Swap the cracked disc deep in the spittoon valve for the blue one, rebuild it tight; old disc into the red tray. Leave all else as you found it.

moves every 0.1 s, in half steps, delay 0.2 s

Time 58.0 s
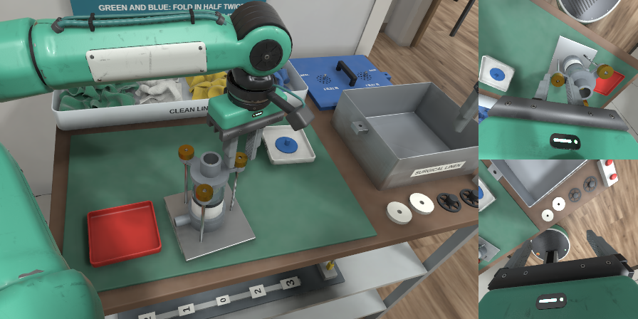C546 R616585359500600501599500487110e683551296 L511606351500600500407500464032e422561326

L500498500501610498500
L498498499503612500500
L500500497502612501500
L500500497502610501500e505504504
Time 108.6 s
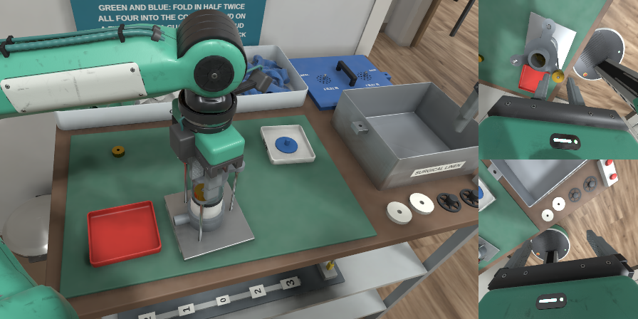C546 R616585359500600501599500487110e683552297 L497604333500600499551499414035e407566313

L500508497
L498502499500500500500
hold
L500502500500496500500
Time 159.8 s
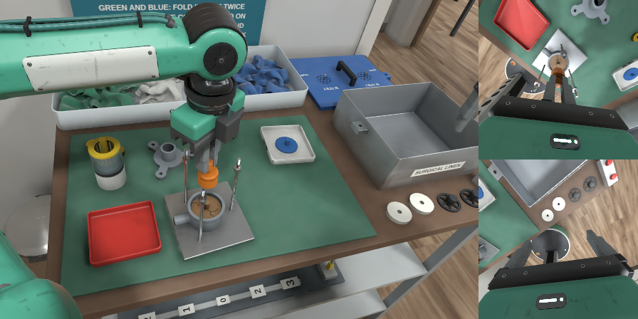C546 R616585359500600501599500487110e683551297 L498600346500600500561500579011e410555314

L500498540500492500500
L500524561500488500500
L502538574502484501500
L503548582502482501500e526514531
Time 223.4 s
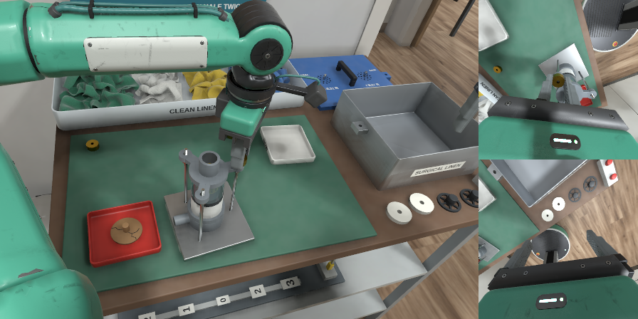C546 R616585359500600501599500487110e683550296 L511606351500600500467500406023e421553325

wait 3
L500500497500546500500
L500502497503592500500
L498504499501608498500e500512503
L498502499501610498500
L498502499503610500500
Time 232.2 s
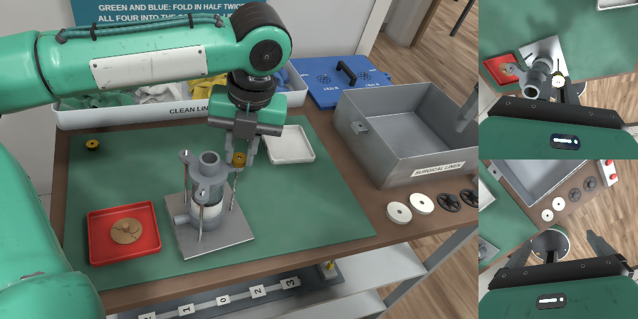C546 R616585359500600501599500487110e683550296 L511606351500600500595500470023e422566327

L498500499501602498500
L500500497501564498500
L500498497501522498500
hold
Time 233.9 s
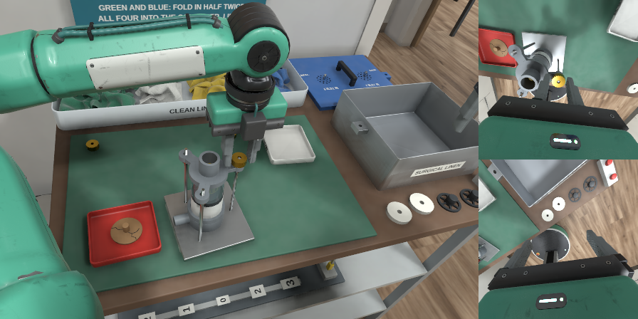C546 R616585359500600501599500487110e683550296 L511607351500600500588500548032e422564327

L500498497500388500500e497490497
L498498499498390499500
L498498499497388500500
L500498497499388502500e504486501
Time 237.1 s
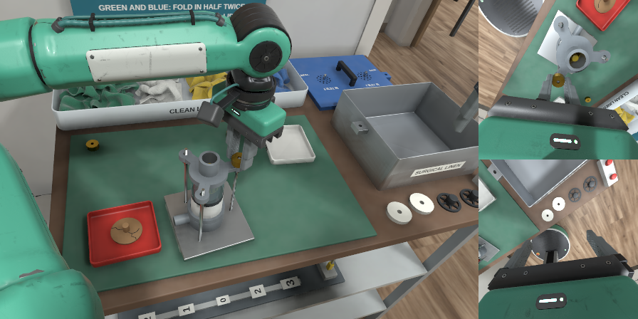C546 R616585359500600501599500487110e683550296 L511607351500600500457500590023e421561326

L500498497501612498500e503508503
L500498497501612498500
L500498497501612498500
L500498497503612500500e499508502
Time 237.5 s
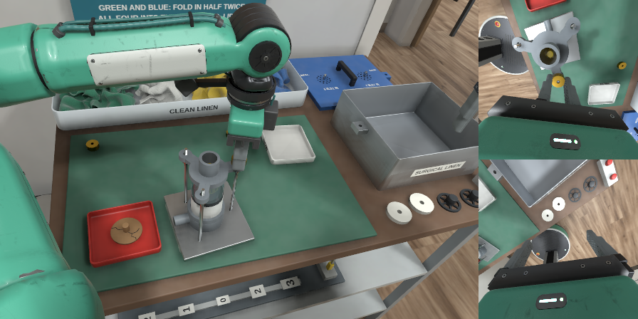C546 R616585359500600501599500487110e683550296 L511607351500600500538500592023e421563327

L500498497503610500500
L500498497501610498500
L500498497501612498500e503508503
L500498497501614498500
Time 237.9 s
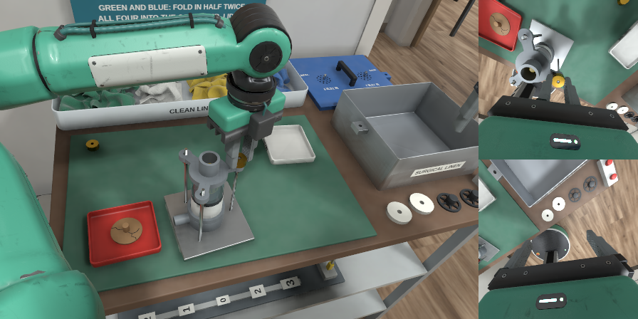C546 R616585359500600501599500487110e683550296 L511607351499600500590501543023e422565327

L500498497501612498500
L500498497501612498500e497510500
L500498497501612498500
L500498497501604498500
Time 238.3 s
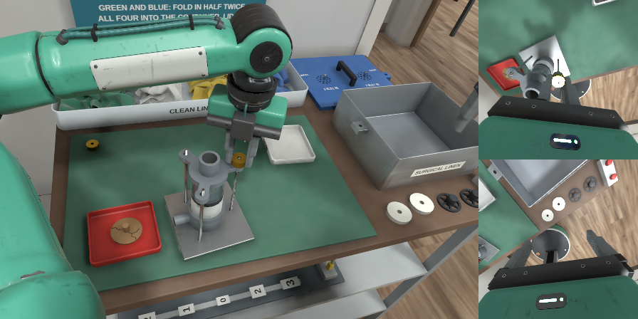C546 R616585359500600501599500487110e683550296 L511607351499600500592501460023e422566328

L498498499500566497500
hold
hold
hold
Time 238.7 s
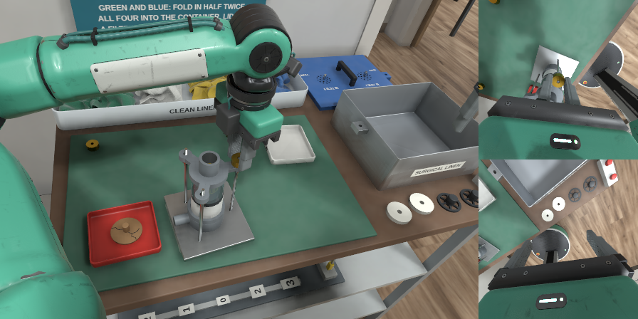C546 R616585359500600501599500487110e683550296 L511607351500600500553500415023e422568328

L500498497500498500510
L500498497500490500509
L500500497500452500500e500494500
L498500499500410500500
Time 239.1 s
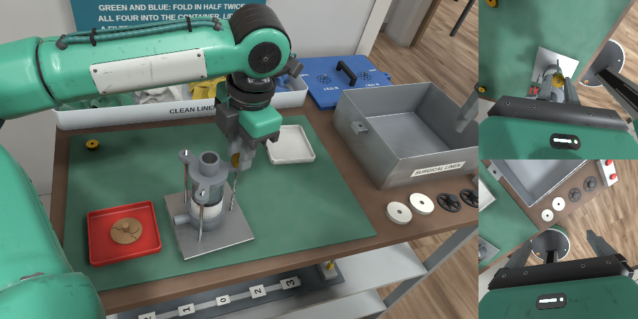C546 R616585359500600501599500487110e683550296 L511607351500600500555500417032e422568328

L501498498498392499500
L501498498498388499500e498490499
L500498497499390502500
L500498497499390502500
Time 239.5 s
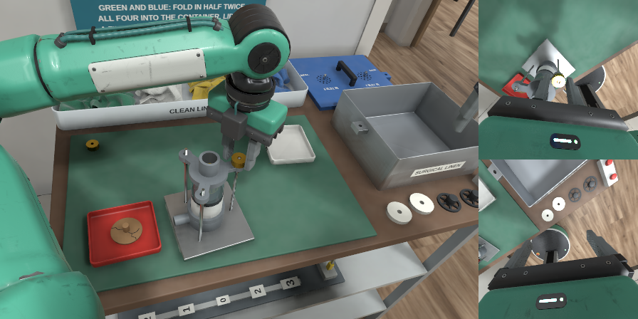C546 R616585359500600501599500487110e683550296 L511607351500600500597500477032e422566327

L501498498500390500500
L500498497500390500500e503488500
L500498497497388500500
L500498497497388500500
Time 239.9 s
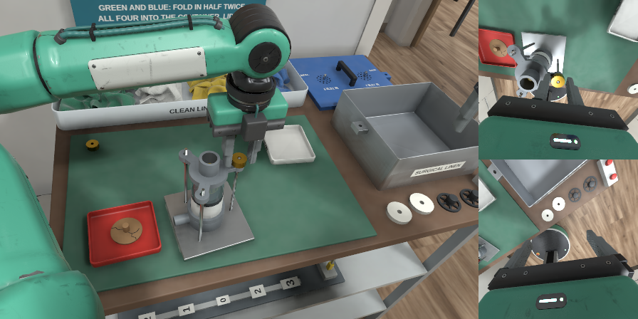C546 R616585359500600501599500487110e683550296 L511607351500600500582500557032e422564327

L498498499500388500500e503492500
L498498499500388500500
L500498497499390502500
L501498498499390502500e506486502
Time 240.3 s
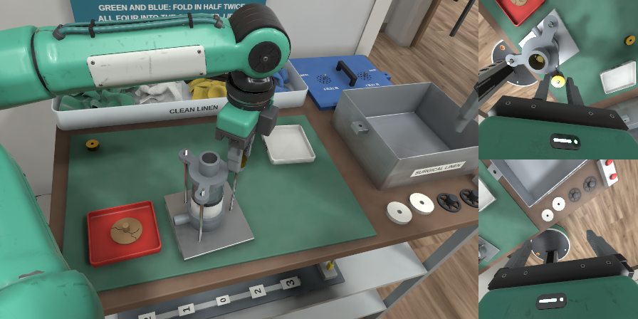C546 R616585359500600501599500487110e683550296 L511607351500600500511500599032e421562326

L501498498500390500500
L500496497500388500500
L500498497498388499500
L500498497498388499500e501488498
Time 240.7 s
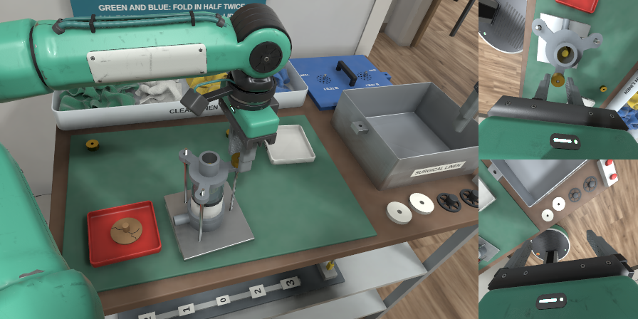C546 R616585359500600501599500487110e683550296 L511607351500600501442499581032e421560326

L500498497499390502500
L500498497499388502500
L500498497498390499500e501492498
L498498499498388499500
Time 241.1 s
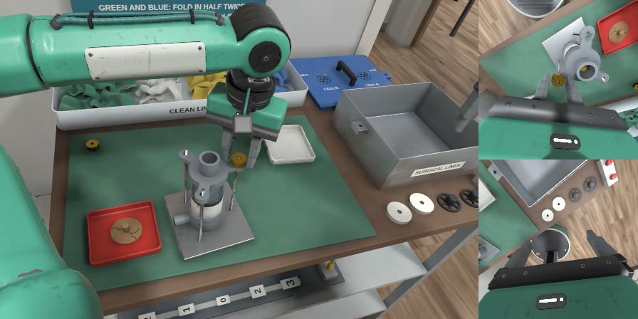C546 R616585359500600501599500487110e683550296 L511607351499600500401499511032e421558326

L498498499500388500500
L501498498500388500500e501486498
L501498498500388500500
L500498497499394502481
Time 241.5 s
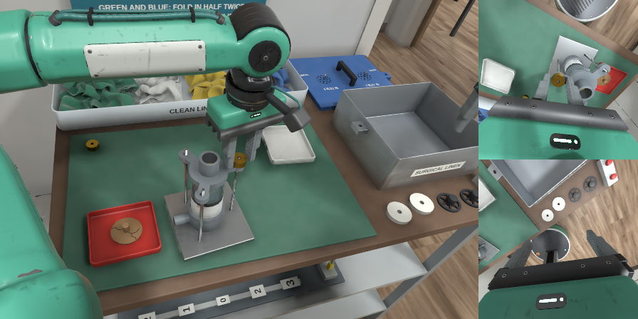C546 R616585359500600501599500487110e683550296 L511607351500600500426500433032e421555325

L500498497499436502500
L500498497500486500500
L501498498501546498500
L501498498501590498500e499506502
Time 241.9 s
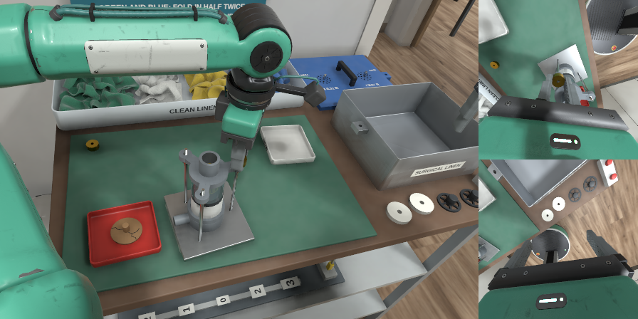C546 R616585359500600501599500487110e683550296 L511607351499600500477500403023e421554325

L501498498501608498500
L501498498501612498500
L501498498501612498500e502512504
L501498498501612498500
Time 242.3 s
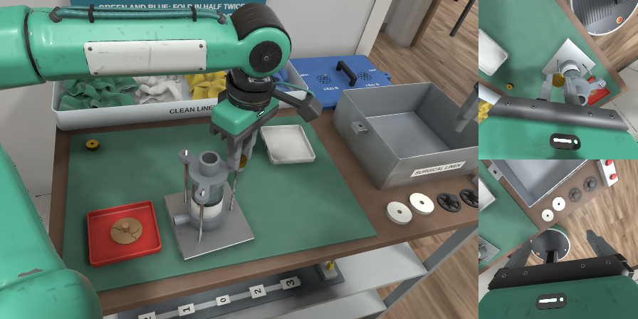C546 R616585359500600501599500487110e683550296 L511607351500600500422500437023e421556326

L501498498503610497500
L501498498503612497500e499512502
L501498498501612498500
L501498498501612498500
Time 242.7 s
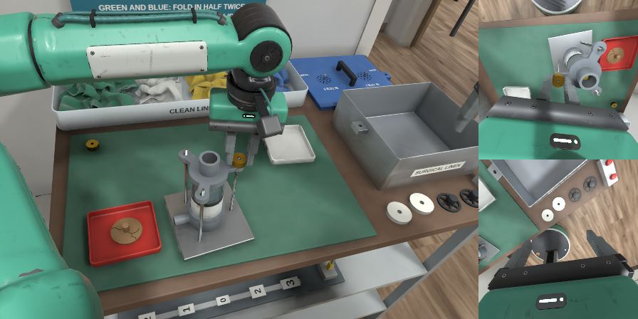C546 R616585359500600501599500487110e683550296 L511607351500600500404500527023e421558326

L501498498501612498500e499510502
L501498498501612498500
L501498498501610498500
L501498498503612497500e497510500
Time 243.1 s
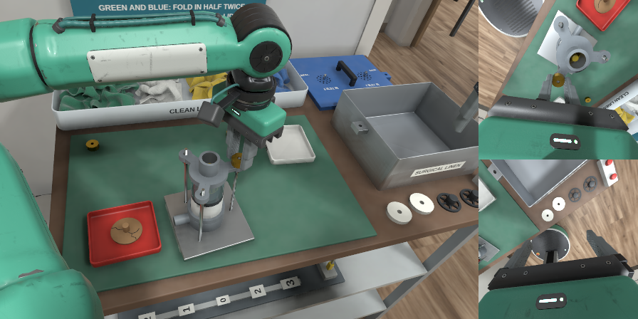C546 R616585359500600501599500487110e683550296 L511607351499600500447500585023e422561327

L501498498503612497500
L501498498501612498500
L501498498503610500500e505508504
L501498498503610500500
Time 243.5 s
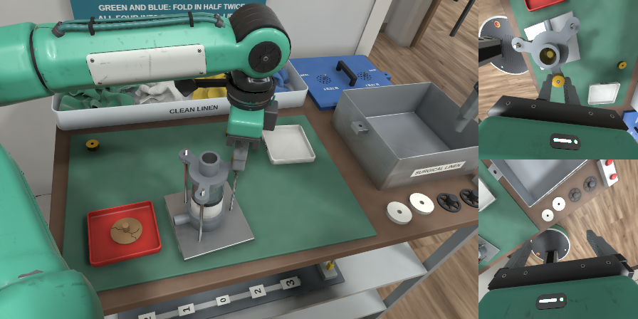C546 R616585359500600501599500487110e683550296 L511607351500600500529500596023e422563327

L501498498501612498500
L500498497501612498500e497510500
L501498498501610498500
L501498498501612498500
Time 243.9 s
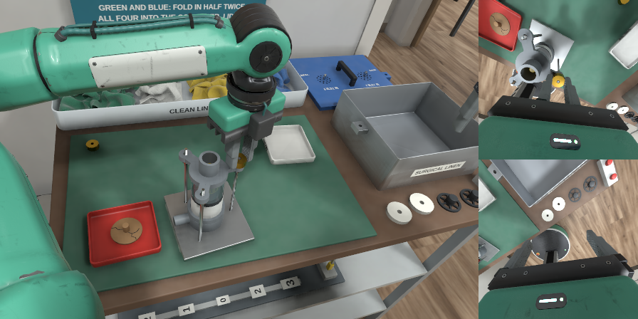C546 R616585359500600501599500487110e683550296 L511607351499600500591501542023e422565327

L501498498503612497500e502510501
L501498498503610497500
L500498500501612498500e502506501
L498498499501604498500
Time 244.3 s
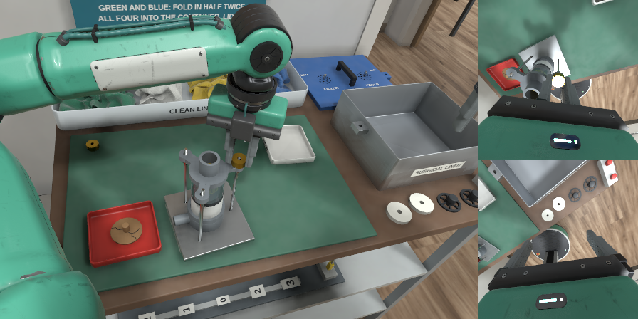C546 R616585359500600501599500487110e683550296 L511607351499600500592501460023e422567328

L501498498501564498500
L501498498501522498500
hold
hold
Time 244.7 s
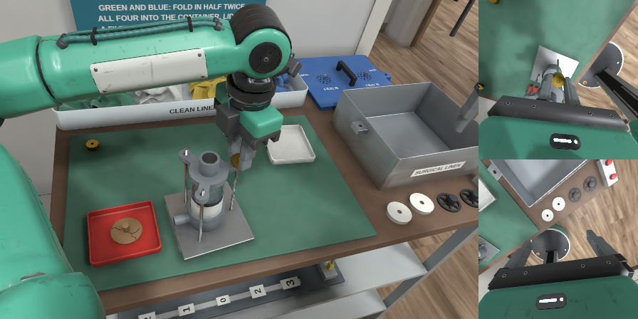C546 R616585359500600501599500487110e683550296 L511607351500600500553500415023e422568328

L498498499500498500510
L498500499500490500509
L500500497500452500500
L500498497500410500500e500494500
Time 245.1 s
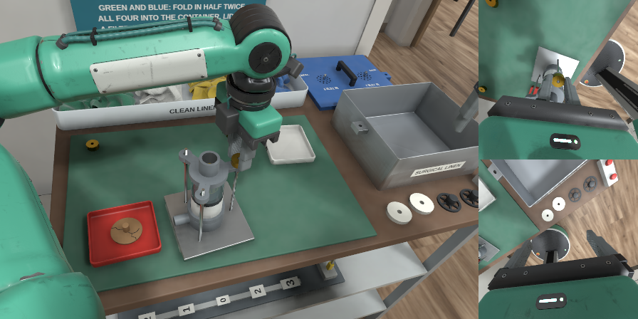C546 R616585359500600501599500487110e683550296 L511607351499600500554500416033e422568328

L500498497500390500500
L500498497500386500500e498490499
L501498498498386499500
L501498498498386499500
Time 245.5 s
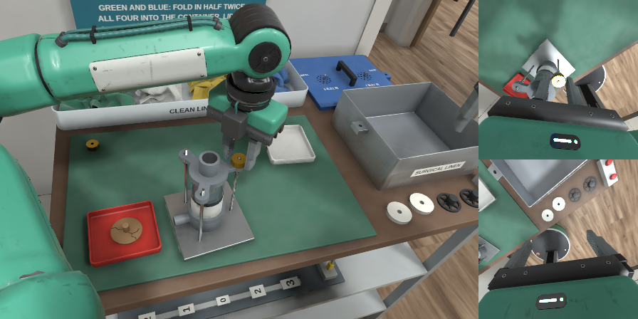C546 R616585359500600501599500487110e683550296 L511607351500600500594500467032e422566327

L500498497499386502500e500490500
L500498497499388502500
L500498497500388500500
L500498497500388500500e498492499
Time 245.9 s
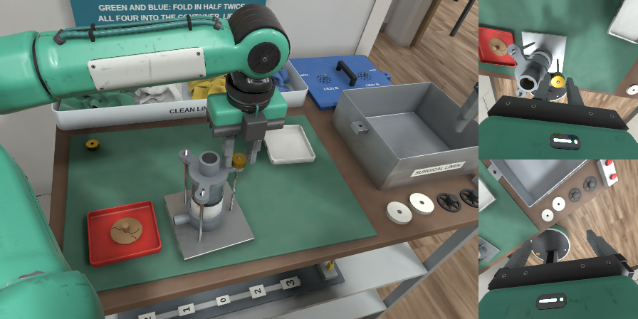C546 R616585359500600501599500487110e683550296 L511607351500600500580500559032e422564327

L500498497497388500500
L500498497497388500500
L501498498499388502500e500488500
L500498500500386500500
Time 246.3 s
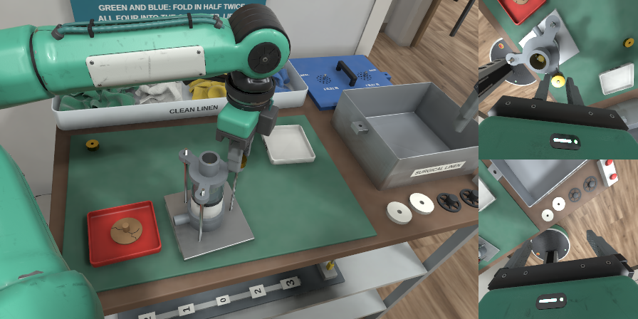C546 R616585359500600501599500487110e683550296 L511607351500600500509500600032e421563327

L500498497500388500500
L500498497499388502500
L500498497499388502500e504486501
L500498497498386499500
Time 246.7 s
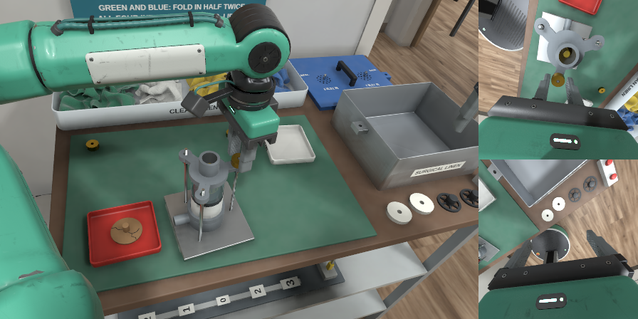C546 R616585359500600501599500487110e683550296 L511607351500600500439500579032e421561326

L500498497498388499500
L500498497500388500500e503488500
L500498500499388502500
L501498498498394499481
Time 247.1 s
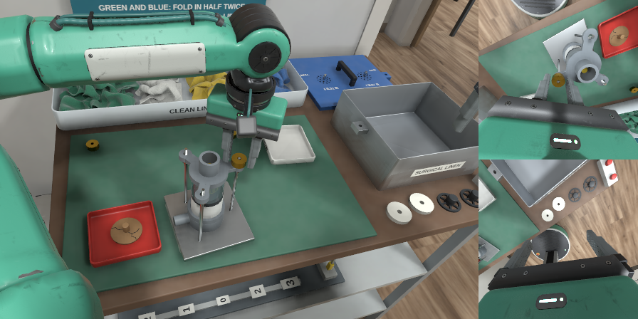C546 R616585359500600501599500487110e683550296 L511607351500600500400500505032e421558326

L500498497500436500500
L497498497500486500500
L500498497500544500500
L500498497500586500500e505504504
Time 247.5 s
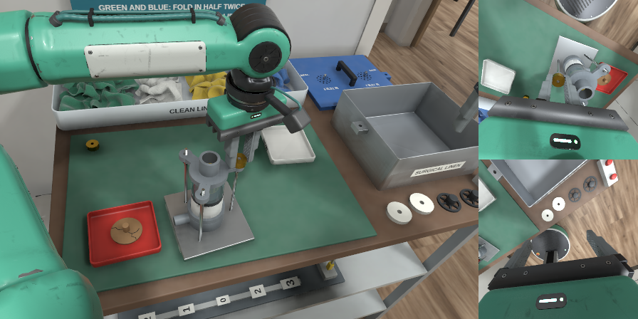C546 R616585359500600501599500487110e683550296 L511607351500600500414500449023e421557325

L500498497501604498500
L500498497501608498500
L500498497501608498500e500512503
L500498497501608498500
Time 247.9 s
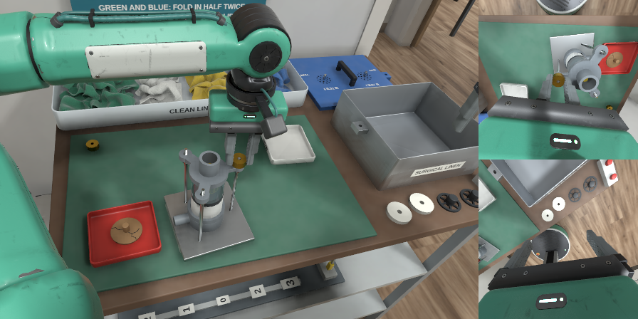C546 R616585359500600501599500487110e683550296 L511607351500600500402500519023e421559326

L500498497501606498500
L500498497501608498500e503506503
L500498497501610498500
L500498497503608500500
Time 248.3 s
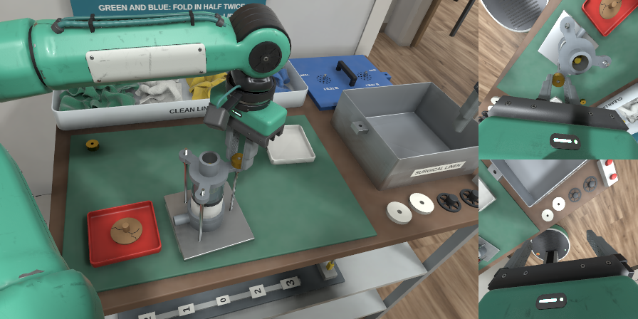C546 R616585359500600501599500487110e683550296 L511607351500600500438500579023e421560326

L500498497503608500500
L500498497501602498500e503506503
L500498497501582498500
L500498497501558498500
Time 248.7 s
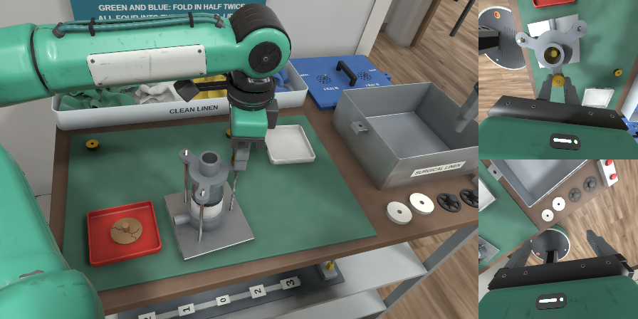C546 R616585359500600501599500487110e683550296 L511607351500600500515500599023e421563327

L498498499503546500500
L498498499503546500500
L500498497501546498500
L500498497501544498500
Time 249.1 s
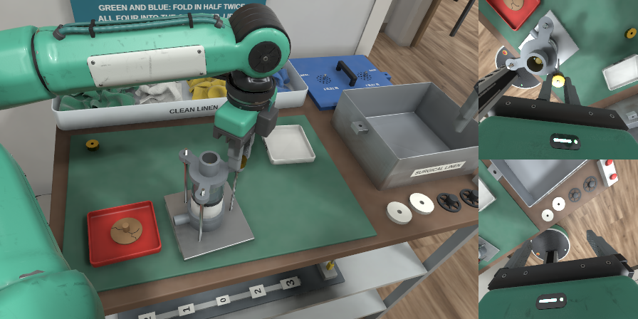C546 R616585359500600501599500487110e683550296 L511607351500600500557500582023e421564327

L500498497501544498500e500500500
L500498497501546498500
L500500497501546498500
L500500497501546498500
